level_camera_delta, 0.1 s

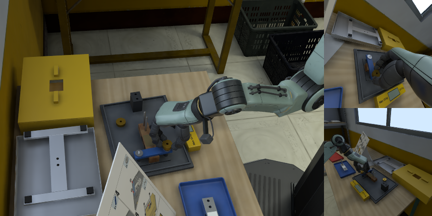R 86 874 665, 1 100 0, -91 0 41, 20, tips 20 38 148, 31 79 150, 8 76 149, -13 49 78. Base. Camera 951, 6 74 67, 100 -8 0

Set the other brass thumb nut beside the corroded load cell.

R501499499499463500484t501514496i499490498m500493498r500500497 B500500500
